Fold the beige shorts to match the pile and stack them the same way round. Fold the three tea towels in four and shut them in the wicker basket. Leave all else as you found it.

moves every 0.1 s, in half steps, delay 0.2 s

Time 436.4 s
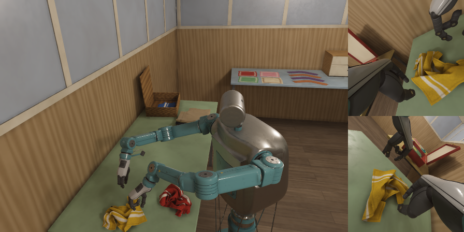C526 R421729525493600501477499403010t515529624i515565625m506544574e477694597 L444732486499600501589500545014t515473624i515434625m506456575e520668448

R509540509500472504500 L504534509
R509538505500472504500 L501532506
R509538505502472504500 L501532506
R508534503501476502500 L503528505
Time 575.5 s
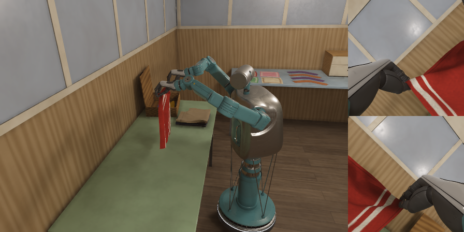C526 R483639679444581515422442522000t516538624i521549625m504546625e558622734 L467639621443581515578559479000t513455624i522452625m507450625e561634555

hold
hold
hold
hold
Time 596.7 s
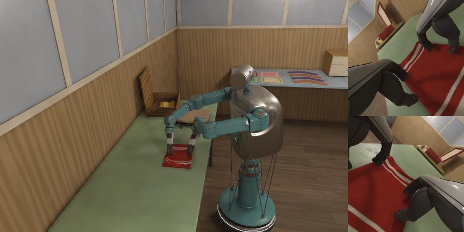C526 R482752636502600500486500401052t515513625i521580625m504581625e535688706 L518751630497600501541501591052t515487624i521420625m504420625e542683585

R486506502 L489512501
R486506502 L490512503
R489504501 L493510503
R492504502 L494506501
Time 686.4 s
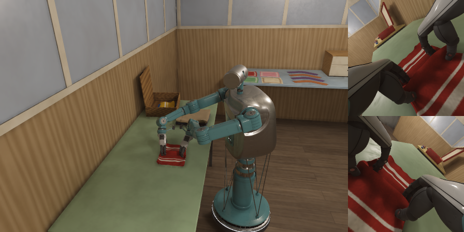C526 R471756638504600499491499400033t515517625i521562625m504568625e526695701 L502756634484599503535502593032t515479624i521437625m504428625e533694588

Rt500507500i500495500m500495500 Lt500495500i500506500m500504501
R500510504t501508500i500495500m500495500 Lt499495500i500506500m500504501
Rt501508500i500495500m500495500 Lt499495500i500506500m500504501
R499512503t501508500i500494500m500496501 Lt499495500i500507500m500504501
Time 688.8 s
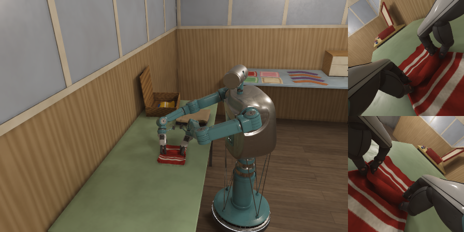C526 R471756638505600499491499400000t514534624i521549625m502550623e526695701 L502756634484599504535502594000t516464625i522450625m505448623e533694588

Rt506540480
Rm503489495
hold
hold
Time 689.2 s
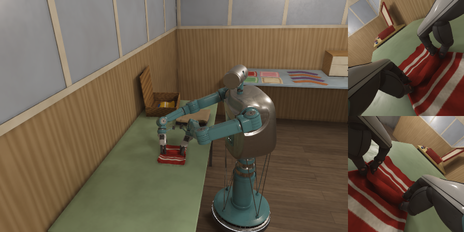C526 R471756638505600498491499400001t514534624i521549625m503551624e526695701 L502756634484599504535502594000t516464625i521450625m506448623e533694588

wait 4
R499510503
hold
hold
hold
R499512503
hold
hold
hold
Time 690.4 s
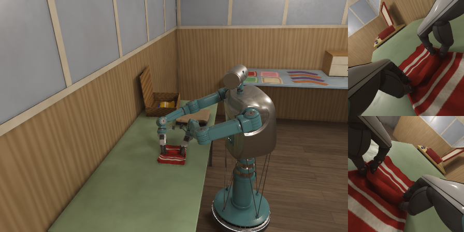C526 R471756638504600498491499400001t515534624i521549625m508550624e526695700 L502756634484599504535502594000t516464625i521450625m506448623e533694588

R499506503 L502506499
R499502503 L502500499
R499494503 L504492498
R501484502 L504484500
R501480502 L503480501m499508496
R498478501 L502480499
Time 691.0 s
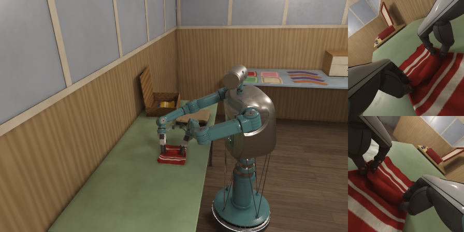C526 R471754638505600499491499400000t515534624i521549625m508550624e526695701 L503754634485599504535502593000t516464625i521450625m506448623e533694587

R498478501 L502480499
R500478500 L502480499
R499478503 L502480499
R498480501 L504480498e495484498
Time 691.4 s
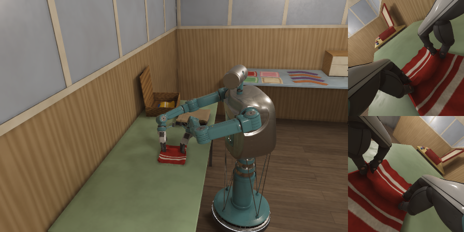C526 R471750639505600499491499400000t515534624i521549625m508550624e525693704 L503750634485599504536502593000t516464625i521450625m504449623e533692587

R498484501 L504484500e496482500
R498488501 L503488501e498488501
R498492501 Le498494501
hold
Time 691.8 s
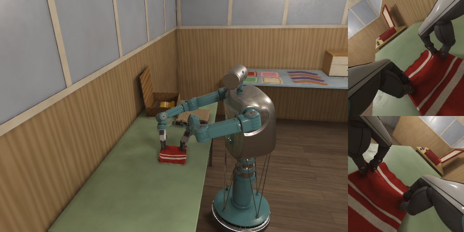C526 R471746639505600499491499400000t515534624i521549625m508550624e524692705 L503746634484599504535502594000t516464625i521450625m504449623e532689586

hold
hold
R498490501 L502492499
R498478501 L502482499e497480499
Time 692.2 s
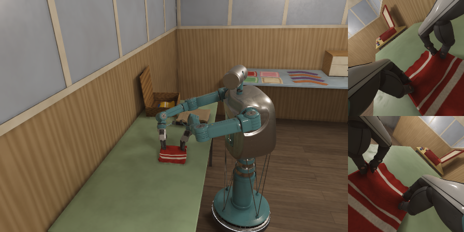C526 R471746639505600499491499400000t515534624i521549625m508550624e524691705 L503745634485599504535502594000t516464625i521450625m504449623e531688586

R498466501 L500470500e494466501
R499458503 L501460502e494460501
R499456503 L501456502e494458501
R498454501 L500456500e496458500
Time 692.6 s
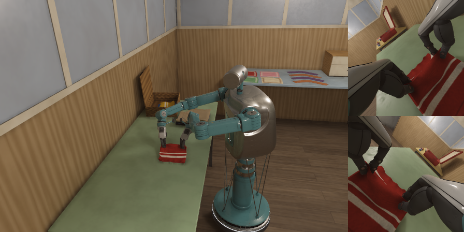C526 R471740638505600499491499400000t515534624i521549625m508550624e524689706 L503740634484599504535502593000t516464625i521450625m504449623e531684586

R498454501 L500458500e497460499
R498452501 L499456498500502500500e499458498
R499454503500504500500 L499456498500504500500e500452496
R497454504500506500500 L496456497499504498500e501446497
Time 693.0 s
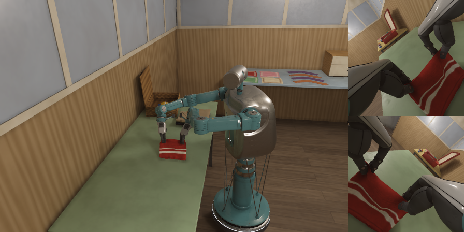C526 R471731639505600499491499400000t515534624i521549625m508550624e523685708 L503731634484599504536502593000t516464625i521450625m504449623e530675586

R495454504500506500500 L496454497499506498500e504442498
R495454504500506500500 L495454498500506500500e506442495
R495454507500506500500 L494456496500506500500e509442496
R491458509500508500500 L489460496500508500500e511446495
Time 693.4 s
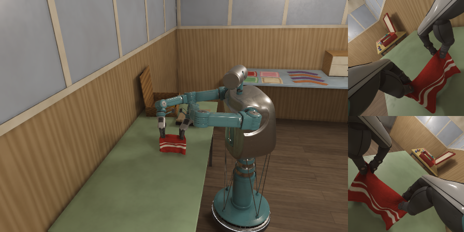C526 R470721639504600499487499401000t515534624i521549625m508550624e522680710 L502721633485599504539502592000t516464625i521450626m504449623e530664585

R486466511498514501500 L481466493498514501500e513448494
R482474513496520502500 L474474492498522501500e513454489
R478480515496524502500 L469478491496526500500e510468484
R476480516496526502500 L464480490496526502500
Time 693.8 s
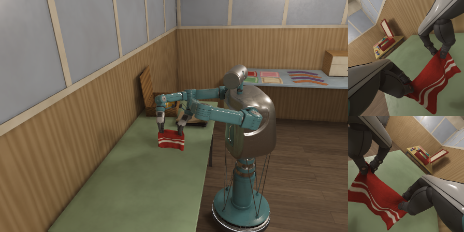C526 R468713641504600497479498402000t515534624i521549625m508550624e522675712 L499713632485599505547503588000t516464625i521450626m504449623e532652584

R476480516496526502500 L464482490496526502500
R477482518496526502500 L464482490496526502500
R476480518496526502500 L463478491496526502500
R476478516496524502500 L463478491497524504500
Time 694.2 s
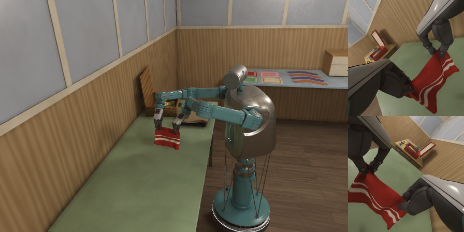C526 R463709644502600494460495408000t515534624i521549625m508550624e522673716 L492709630485599505563506577000t516464625i521450626m504449623e534648580

R478476515497524504500 L463476491497524504500
R480476514497524504500e504480518 L463476493497524504500
R482476513495524504500 L464474495497524504500
R482474513495522504500 L464474495495522504500
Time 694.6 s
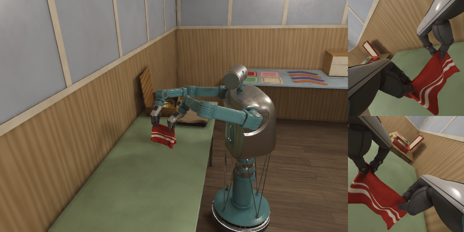C526 R458704648499600492444492417000t515534624i521548625m508551625e523671719 L484704628484599505576509564000t516464625i521450626m504449623e536646576

R482474513497522504500 L464474495495522504500
R482474513497522504500 L464474495498522505500
R481476511495522504500 L464476495498522505500
R481476511495522504500 L462476494497522504500
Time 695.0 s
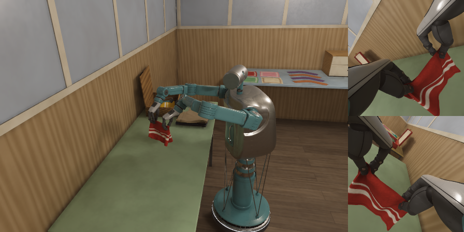C526 R454698650495599490431489428000t514534624i521548625m508551625e523667722 L476699627482598505585513550000t516464625i521450626m504449623e537645572

R481476511497522504500 L462478496495524504500
R483478510497524504500 L462478496495524504500
R483482510498524505500 L460482495498522505500
R481484511497522508500 L459484498499522507500
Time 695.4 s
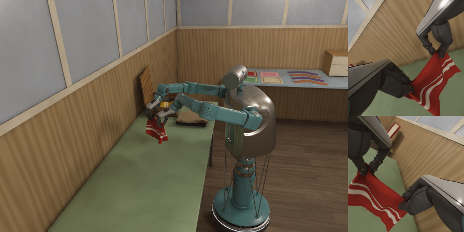C526 R450693653490599488421485441000t514534624i521548625m508551625e524664723 L468694626480598505592517535000t516464625i521450626m504449623e538645569

R480486510498522505500 L457486498499522507500
R482488509498522505500 L457488498498522505500
R481488507499522507500 L457490498498522505500
R481488507499522507500e500484491 L458490500499524507500
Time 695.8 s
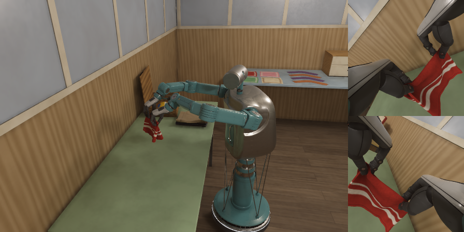C526 R446690655484598488413480455000t514534624i521548625m509551625e524662723 L459690626477597507596521519000t516464625i521450626m504449623e537647568

R481488507498522505500 L458488500499524507500
R482490509498522505500 L459490498499522507500e497506504
R484492508498518505500 L466492499498516505500e497504508
R489494505497514504500 L476492501497512504500
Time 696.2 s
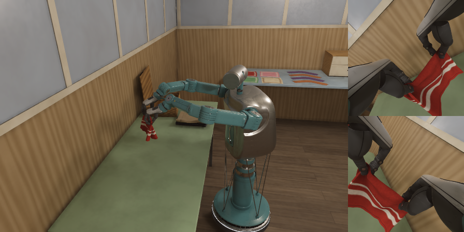C526 R441687656478597490408476470000t514534624i521548625m509551625e524659721 L449688626475596510597525502000t516464625i521450626m504449623e536650568

R495496503499508503500 L488496499499506503500
hold
hold
hold
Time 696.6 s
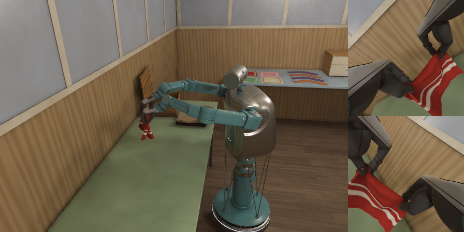C526 R439686657474596491406473479000t514534624i521548625m509551625e524658720 L445687626473596511596527495000t516464625i521450626m504449623e536651569

hold
hold
hold
hold
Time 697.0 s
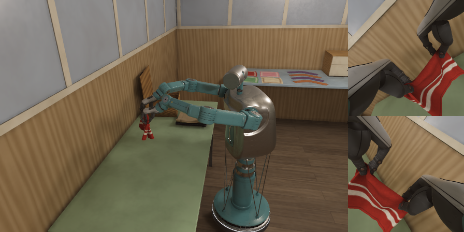C526 R439686657474596491406473479000t514534624i521548625m509551625e524658720 L445687626473596511596528495000t516464625i521450626m504449623e536651569

B499497499
B498490497
B495479494
B493468491
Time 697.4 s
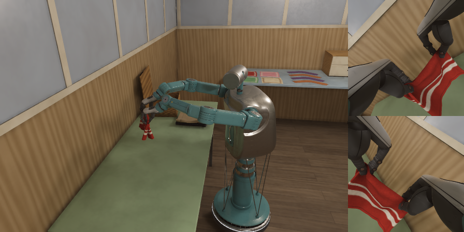C526 R439686658474596492406473479000t514534624i521548625m509551625e524658720 L445687626473596512596528495000t516464625i521450626m504449623e536651570

B490458488
B488450486
B487444484
B486441482
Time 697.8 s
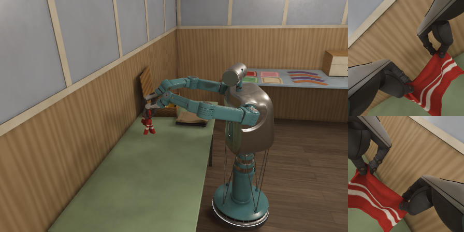C526 R442686680474596492405473482000t514534624i521548625m509551625e528658736 L447687648474596512596528492000t516464625i521450626m504449623e536651585

L498500501 B486439482
B486439482
B486441483
B487445484
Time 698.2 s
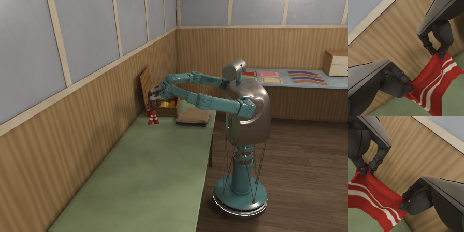C526 R449686717474596494405473487000t514534624i521548625m509551625e537658768 L452687685474596514595528487000t516464625i521450626m504449623e537651617

B488450486
B490458488
B493467490
B495478493
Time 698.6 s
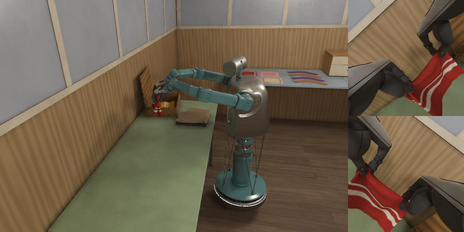C526 R457686750473596495404473491000t514534624i521548625m509551625e548658797 L458687718475596515594528482000t516464625i521450626m504449623e540651647

B497489497
B499495499
B501490497
B501478495
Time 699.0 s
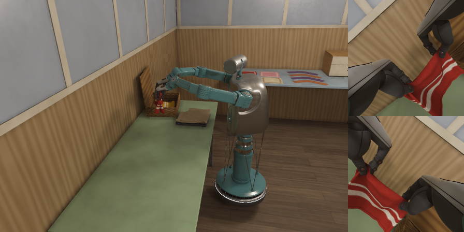C526 R460686761473596495404473493000t514534624i521548625m509551625e553659810 L461687729475596515594528480000t516464625i521450626m504449623e542651659

B501466492
B500456489
B500448488
B500442487
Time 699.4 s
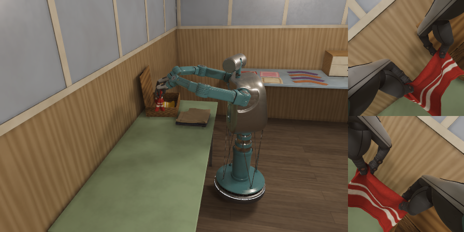C526 R461686776473596496404473495000t514534624i521548625m509551625e555658820 L461687743476596516594528478000t516464625i521450626m504449623e541651669

B501438486
B501437485
B500437485
B500440485
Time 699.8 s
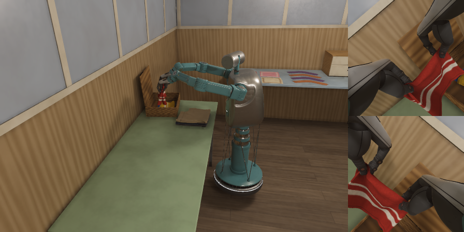C526 R466686810473596497404473499000t514534624i521548625m509551625e561658848 L465687778476596517593528475000t516464625i521450626m504449623e541651699

B500444487
B501451489
B501460490
B500469492
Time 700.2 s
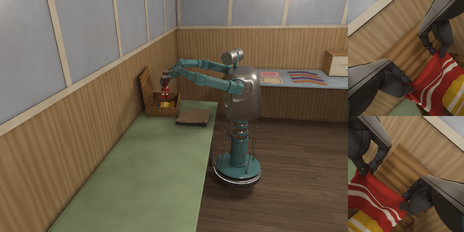C526 R472686840473596498404473503000t513534624i521548625m509551625e569658879 L469687808477596518592528471000t516464625i521450626m504449623e542651730

B500480495
B500491498
hold
hold
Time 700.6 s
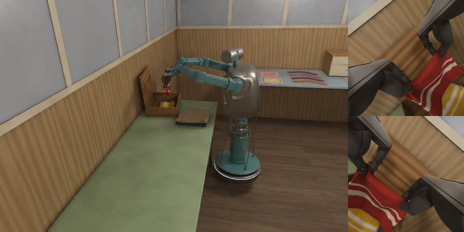C526 R476686860473596498404473505000t513534624i521548625m509551625e574659895 L472686828477596518591528469000t516464625i521450626m504449623e544651747

hold
hold
hold
hold
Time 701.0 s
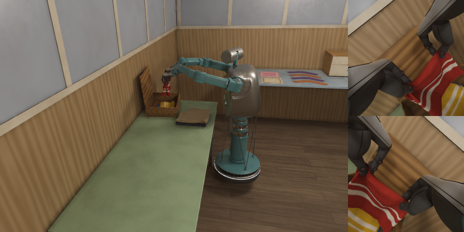C526 R476686859473596499404473505000t513534624i521548625m509551625e574658896 L472687827477596518591528469000t516464625i521450626m504449623e544651748

L500500500
Li496528484
R500500500
hold
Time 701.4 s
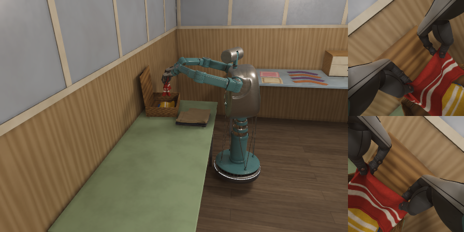C526 R476686859473596499404473505000t513534624i521548625m509551625e574658896 L472687827477596518591528469000t516464625i522450626m504449623e544651748

hold
hold
hold
hold
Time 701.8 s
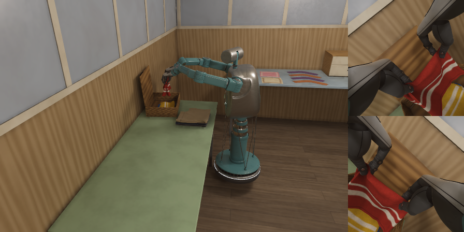C526 R476686859473596499404473505000t513534624i521548625m509551625e574658896 L472687827477596518591528469000t516464625i522450626m504449623e544651748

hold
hold
hold
hold
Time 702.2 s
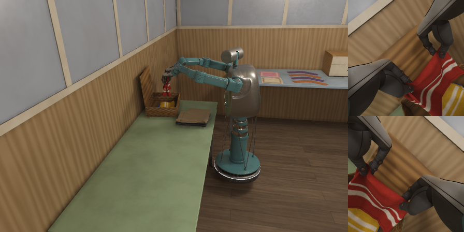C526 R476686859473596499404473505000t513534624i521548625m509551625e574658896 L472687827477596518591528469000t516464625i522450626m504449623e544651748

hold
hold
hold
hold
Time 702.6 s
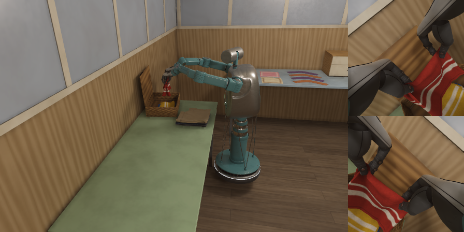C526 R476686859473596499404473505000t513534624i521548625m509551625e574658896 L472687827477596518591528469000t516464625i522450626m504449623e544651748

hold
hold
hold
hold
hold
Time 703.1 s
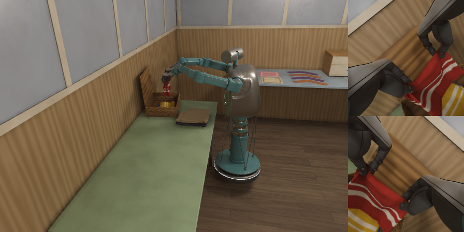C526 R476686859473596499404473505000t513534624i521548625m509551625e574658896 L472687827477596518591528469000t516463625i522450626m504449623e544651748

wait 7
R495504503501500502500 L494504501501500502500
R488508503500500504500 L487508502500500504500
R482512504501500506500 L479512503501500506500
R476516505503500510500 L474514506503502510500
